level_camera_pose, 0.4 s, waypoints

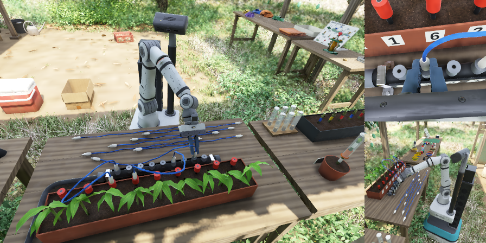R 96 633 554, 15 70 -70, -98 -1 -22, 12. Base. Camera 726, 4 64 77, 100 -6 0
R524658389515570430402499478012 B500500500

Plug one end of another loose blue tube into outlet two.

R524660389515570430402499478000
